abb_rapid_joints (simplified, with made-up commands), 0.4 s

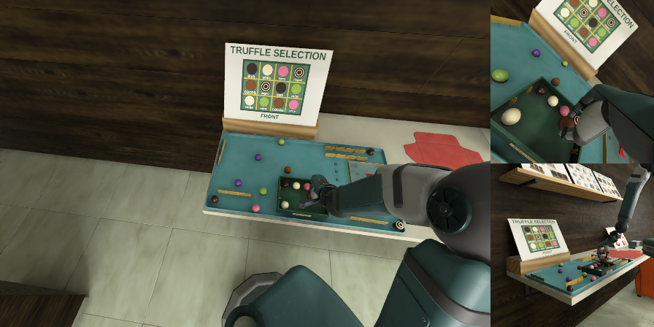R joints -47 29 133 -20 0, 359 342 85, 0 0 -100, 68 73 0, 13, tips 15 27 125, 15 65 125, 7 44 65. Torso joints 710. Base. Head 55 58. Camera -21 229 797, 30 43 -85, 82 -57 0
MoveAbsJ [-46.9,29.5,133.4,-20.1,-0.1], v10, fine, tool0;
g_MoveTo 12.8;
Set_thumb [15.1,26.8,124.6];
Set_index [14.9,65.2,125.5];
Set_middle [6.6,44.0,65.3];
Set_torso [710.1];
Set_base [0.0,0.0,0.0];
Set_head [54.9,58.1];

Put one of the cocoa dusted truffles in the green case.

MoveAbsJ [-46.6,29.3,135.6,-21.9,-0.1], v40, fine, tool0;
g_MoveTo 0.0;
Set_thumb [15.4,33.9,123.2];
Set_index [15.5,58.8,124.5];
Set_middle [6.5,44.0,65.2];
Set_head [54.8,58.1];
